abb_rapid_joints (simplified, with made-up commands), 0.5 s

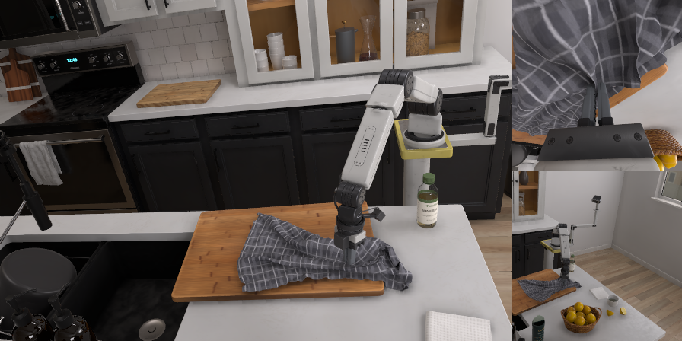R joints 25 54 69 -2 51 -162, 645 -260 52, 8 -7 -99, 67 75 0, 3. Camera 1486 -233 819, -84 -23 -49, -17 97 -16
MoveAbsJ [25.4,54.5,69.2,-2.1,50.7,-162.4], v10, fine, tool0;
g_MoveTo 2.8;

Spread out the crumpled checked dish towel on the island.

MoveAbsJ [25.3,52.1,70.8,-2.1,51.5,-161.9], v40, fine, tool0;
g_MoveTo 5.4;
